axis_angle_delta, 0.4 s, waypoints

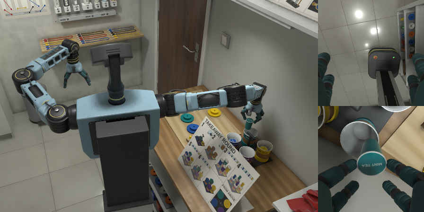R 200 -753 182, 16 -14 -98, 71 71 1, 39, tips 19 -26 131, 19 29 131, -19 25 131, -19 -27 131. L 524 181 330, 0 0 -100, 0 -100 0, 112, tips 19 66 131, 19 -66 131, -19 -66 131, -19 66 131. Base. Camera -886 54 1207, 77 -19 -61, -23 -97 2

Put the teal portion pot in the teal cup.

right position: -1.7 -1.7 0.1; rotation: -0.29 0.30 -0.91 1.7; gripper: 3.6; thumb: 0.0 0.2 -0.1; index: 0.0 -0.2 0.0; middle: 0.0 0.0 0.0; ring: 0.0 0.0 0.0
left position: 0.0 0.0 0.0
base: 0.0 0.0 0.0
